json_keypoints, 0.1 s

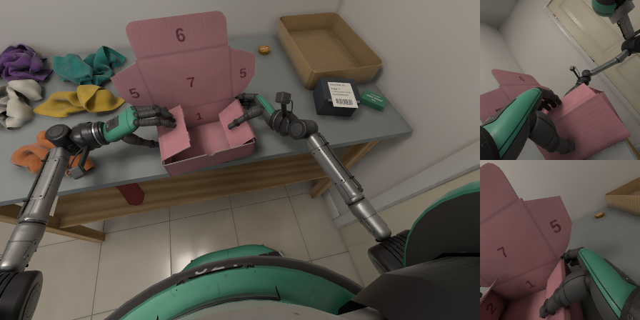R 542 -94 841, 25 87 -43, 96 -27 2, 96, tips 21 -10 123, 21 106 124, 4 106 125, -12 107 122, -28 104 102. L 484 112 855, 8 -78 -62, -8 61 -79, 77, tips 15 -1 124, 21 -91 125, 4 -93 125, -12 -92 122, -28 -96 107. Base. Camera 120 -14 1285, 49 -12 -86, -20 -98 2
{"right": {"points": [511.4, -197.7, 893.1, 486.0, -78.0, 840.1, 597.6, -109.4, 842.8], "thumb": [20.7, -10.0, 122.6], "index": [21.0, 106.0, 123.6], "middle": [4.0, 106.1, 125.4], "ring": [-12.1, 106.6, 121.6], "little": [-28.0, 104.2, 102.3]}, "left": {"points": [474.6, 206.3, 928.5, 480.8, 141.8, 816.5, 488.1, 82.7, 892.7], "thumb": [14.6, -0.6, 124.5], "index": [21.2, -91.3, 125.1], "middle": [3.9, -93.2, 125.4], "ring": [-12.2, -92.0, 121.6], "little": [-28.0, -95.9, 106.6]}, "base": [0.0, 0.0, 0.000]}

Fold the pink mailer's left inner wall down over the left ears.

{"right": {"points": [511.9, -197.5, 887.5, 486.7, -77.8, 834.5, 598.4, -108.8, 838.5], "thumb": [13.3, -7.5, 122.9], "index": [21.0, 105.9, 123.9], "middle": [4.1, 106.3, 125.3], "ring": [-12.1, 106.6, 121.5], "little": [-28.0, 104.6, 102.4]}, "left": {"points": [475.9, 195.7, 930.9, 481.8, 139.8, 816.1, 489.1, 79.4, 879.7], "thumb": [15.7, -7.4, 125.5], "index": [21.2, -88.1, 125.9], "middle": [4.0, -92.5, 125.5], "ring": [-12.3, -88.0, 121.6], "little": [-27.0, -90.1, 108.6]}}
